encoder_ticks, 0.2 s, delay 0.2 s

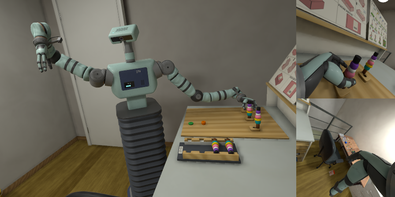R joints 39 127 -9 101 149 -91 42, 338 -421 513, 0 0 -100, 100 0 0, 81, tips 13 -10 103, 18 89 104, 3 90 105. L joints 11 34 85 57 97 -102 22, 302 683 83, 71 -59 -37, -64 -77 0, 25, tips 13 -13 104, 13 -65 106, 5 -36 62. Torso joints 399. Base. Camera 1279 -111 565, -95 15 -29, 19 97 -13
2496,3493,1943,3196,3745,1007,2529,81,13,-10,103,18,89,104,3,90,105,2175,2437,3015,2697,3148,893,2295,25,13,-13,104,13,-65,106,5,-36,62,399,0,0,2048

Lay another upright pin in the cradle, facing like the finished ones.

2496,3493,1942,3196,3745,1007,2529,81,13,-10,103,18,89,104,3,90,105,2178,2432,3013,2698,3145,896,2291,8,13,-21,104,13,-55,106,5,-36,63,399,0,0,2048
